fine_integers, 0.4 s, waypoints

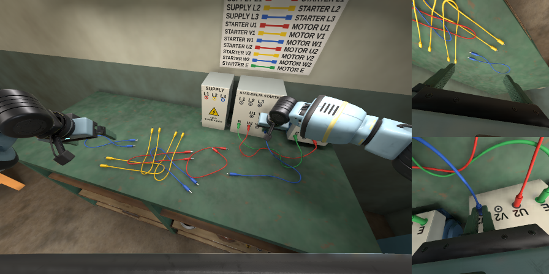R 668 -291 894, 47 -13 -87, 28 96 1, 10. L 498 379 1008, 49 10 -86, -21 98 0, 110. Base. Head 0 46. Camera 179 0 1348, 70 0 -72, 0 -100 0
66819,-29138,89444,3810,26042,-808,1040,49830,37949,100771,-2778,26004,714,11000,0,0,0,-5,8012

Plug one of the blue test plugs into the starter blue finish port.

67366,-29207,89560,3805,26042,-794,2440,49786,37981,100768,-2779,26000,711,11000,-31,4,-5,1,8010
